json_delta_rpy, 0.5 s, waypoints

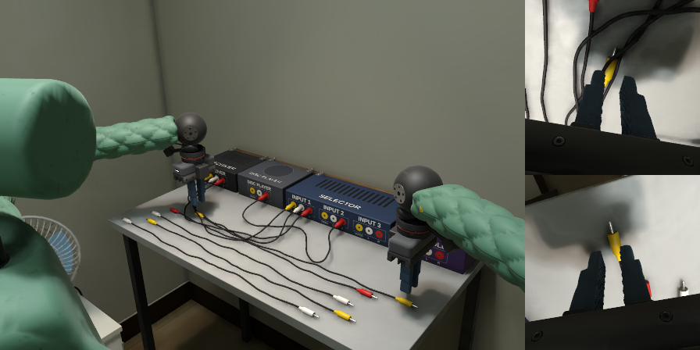R 736 -74 833, 0 0 -100, -99 -12 0, 17. L 640 556 833, 0 0 -100, 99 10 0, 17. Base. Camera 17 -521 1431, 57 72 -40, 77 -64 -5

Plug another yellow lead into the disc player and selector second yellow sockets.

{"right": {"position": {"x": -4.0, "y": 3.2, "z": -39.3}, "rotation": {"roll": 0.0, "pitch": 0.1, "yaw": 1.5}}, "left": {"position": {"x": -0.9, "y": 0.3, "z": -2.8}, "rotation": {"roll": 0.0, "pitch": 0.1, "yaw": 0.0}}, "base": {"forward": -0.1, "left": 0.0, "turn_left": 0.0}}
